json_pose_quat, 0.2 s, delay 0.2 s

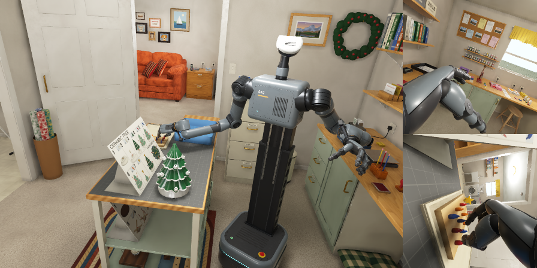R 246 -699 71, -38 -60 -70, 71 -68 20, 12, tips 17 26 124, 25 66 125, 6 44 75, -13 40 67. L 369 420 338, 83 -33 -46, -47 -86 -22, 96, tips 17 13 122, 29 -106 123, 6 -107 125, -18 -107 121. Base. Camera 1453 450 836, -75 -51 -41, -58 81 5
{"right": {"position": [0.246, -0.699, 0.071], "rotation": [0.231, 0.862, 0.328, -0.309], "gripper": 0.012, "thumb": [0.017, 0.026, 0.124], "index": [0.025, 0.066, 0.125], "middle": [0.006, 0.044, 0.075], "ring": [-0.013, 0.040, 0.067]}, "left": {"position": [0.369, 0.420, 0.338], "rotation": [0.032, 0.812, -0.266, 0.519], "gripper": 0.096, "thumb": [0.017, 0.013, 0.122], "index": [0.029, -0.106, 0.123], "middle": [0.006, -0.107, 0.125], "ring": [-0.018, -0.107, 0.121]}, "base": [0.000, 0.000, 0.000]}

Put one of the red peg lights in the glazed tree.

{"right": {"position": [0.246, -0.699, 0.045], "gripper": 0.002, "thumb": [0.017, 0.032, 0.124], "index": [0.025, 0.057, 0.125], "middle": [0.006, 0.044, 0.074], "ring": [-0.013, 0.040, 0.066]}, "left": {"position": [0.369, 0.419, 0.338]}}
